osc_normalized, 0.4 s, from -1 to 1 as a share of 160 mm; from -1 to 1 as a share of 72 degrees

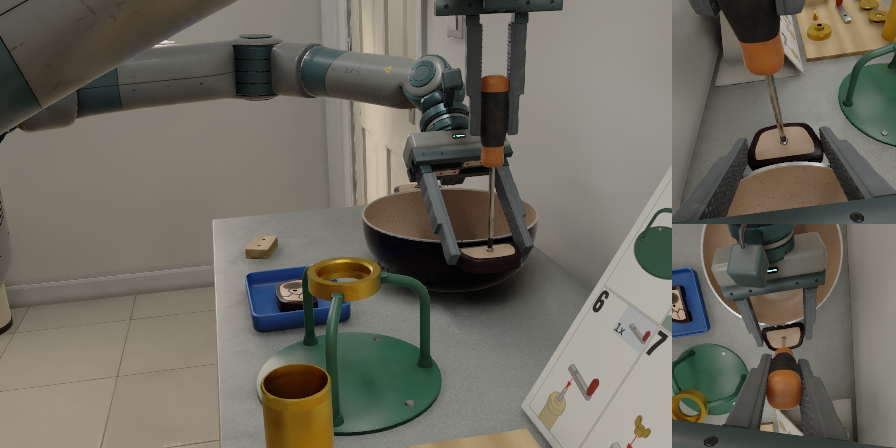R 691 -41 236, 0 -1 -100, 96 -29 1, 29. L 692 -35 86, 0 -77 -64, -100 0 0, 81. Base. Camera 378 -755 383, 17 93 -32, 98 -19 -4

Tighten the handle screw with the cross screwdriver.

[0.002, -0.002, 0.000, 0.004, -0.009, -0.687, 1.00, 0.000, 0.000, 0.000, 0.000, 0.000, 0.000, -0.17, 0.000, 0.000, 0.000]
